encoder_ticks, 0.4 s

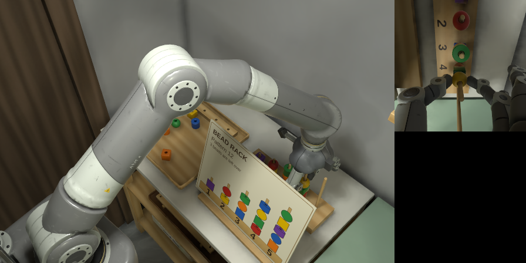R joints 14 41 -13 90 -2 55 -39, 632 -240 114, 5 -1 -100, 99 -12 5, 26, tips 0 -27 176, 30 99 175, 0 22 178, -30 95 176. Torso joints 721. Base. Camera -20 -485 1116, 45 45 -77, 67 -74 -5
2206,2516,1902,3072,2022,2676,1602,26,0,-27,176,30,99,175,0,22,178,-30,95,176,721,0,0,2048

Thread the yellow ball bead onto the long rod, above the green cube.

2205,2510,1901,3070,2018,2684,1600,35,0,-32,176,30,99,175,0,27,178,-30,94,176,721,0,0,2048
